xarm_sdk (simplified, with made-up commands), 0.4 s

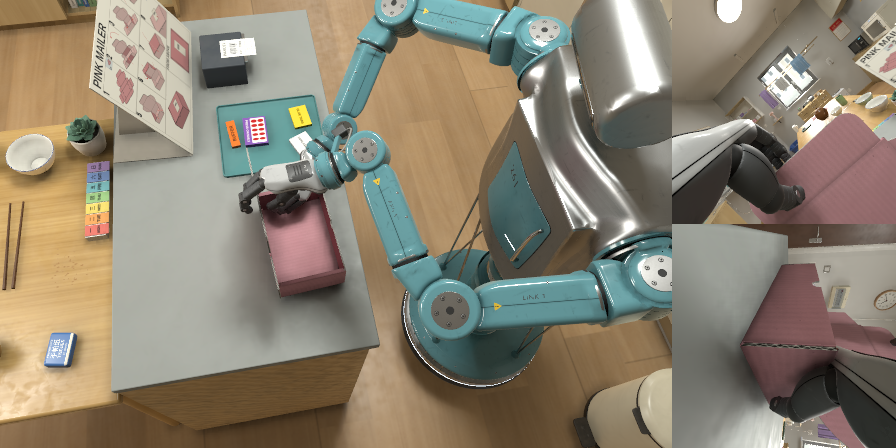R 605 -186 843, 76 -5 -65, 23 95 20, 15, tips 15 39 124, 21 71 125, 4 68 126. L 635 -47 1080, 50 4 -86, -86 -7 -50, 33, tips 15 -22 124, 21 -69 125, 4 -70 125. Base. Camera 612 421 1907, -11 -44 -89, -98 18 4
right.set_servo_cartesian([605.4, -185.6, 843.1, 163.2, 47.4, 154.0])
right.set_gripper_position(133)
right.move_thumb(15.2, 39.4, 124.0)
right.move_index(21.1, 70.9, 124.7)
right.move_middle(4.0, 68.0, 125.7)
left.set_servo_cartesian([635.2, -47.1, 1080.1, -149.9, -0.2, -85.3])
left.set_gripper_position(289)
left.move_thumb(15.4, -22.1, 124.1)
left.move_index(20.9, -69.4, 125.4)
left.move_middle(4.2, -70.1, 125.2)
base.move(0.0, 0.0, 0.0)

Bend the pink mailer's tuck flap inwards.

right.set_servo_cartesian([604.6, -185.6, 836.6, 163.0, 48.9, 153.4])
right.set_gripper_position(110)
right.move_thumb(15.1, 41.1, 123.3)
right.move_index(21.2, 71.1, 124.8)
right.move_middle(3.9, 66.3, 125.1)
left.set_servo_cartesian([636.0, -47.2, 1079.8, -149.9, -0.2, -85.3])
left.set_gripper_position(194)
left.move_thumb(15.4, -27.1, 124.2)
left.move_index(20.9, -64.0, 125.3)
left.move_middle(4.2, -64.5, 125.1)
base.move(0.0, -0.1, 0.0)
